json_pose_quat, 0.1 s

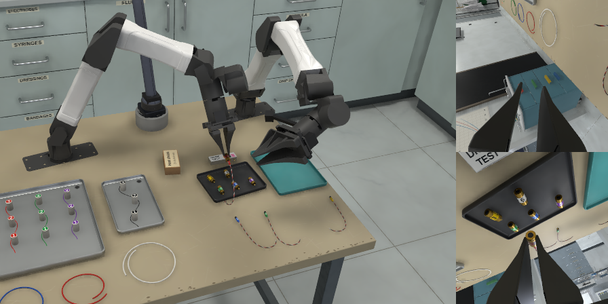R 325 81 85, 58 3 -82, 25 95 21, 10. L 497 71 186, 18 -91 -38, 26 42 -87, 24. Camera 1390 -554 991, -69 42 -59, 47 88 7
{"right": {"position": [0.325, 0.081, 0.085], "rotation": [0.297, 0.151, 0.941, 0.064], "gripper": 0.010}, "left": {"position": [0.497, 0.071, 0.186], "rotation": [0.148, 0.064, 0.828, -0.537], "gripper": 0.024}}

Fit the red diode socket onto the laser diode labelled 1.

{"right": {"position": [0.327, 0.108, 0.053], "rotation": [0.296, 0.121, 0.945, 0.070], "gripper": 0.005}, "left": {"position": [0.514, 0.089, 0.189], "rotation": [0.164, 0.049, 0.827, -0.535]}}
